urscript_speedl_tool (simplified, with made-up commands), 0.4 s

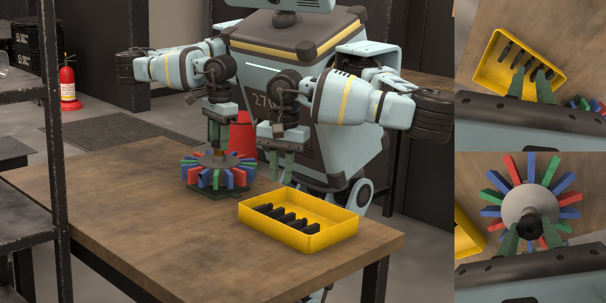R -11 550 1683, 0 100 -1, -55 1 84, 40. L 132 524 1371, 0 100 -1, -90 0 44, 21. Base. Camera 682, 1 32 95, 100 -2 0

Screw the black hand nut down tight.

right: speedl(in_tool([0.000, 0.002, 0.000, 0.00, 0.00, 1.52]), a=5)
right: rq_move(185)
left: speedl(in_tool([0.000, 0.000, 0.000, 0.00, 0.00, 0.00]), a=5)
left: rq_move(206)
set_base([0.000, 0.000, 0.000])
